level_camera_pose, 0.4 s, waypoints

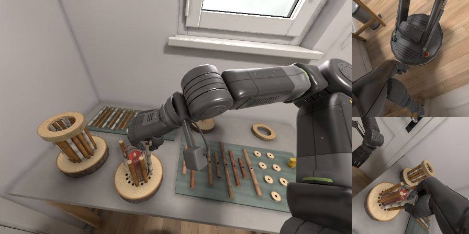R -59 291 204, -6 98 19, -100 -5 -1, 0, tips 16 36 124, 16 58 125, 7 45 63, -10 42 56, -22 42 51. L -298 632 -64, -48 88 -4, -88 -48 2, 96, tips 15 12 123, 21 -106 124, 4 -106 125, -13 -107 122, -28 -104 102. Base. Head -24 32. Camera 1271, 4 65 76, 100 -7 0
R485573301494598519400495499000t500500500i500500500m500500500r500500500l500500500 L425658234452588496412452502096t500500500i500500500m500500500r500500500l500500500 B500500500 E500500

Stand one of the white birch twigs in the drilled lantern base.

R485574301495598519400495499000t501510497i502490497l501500500
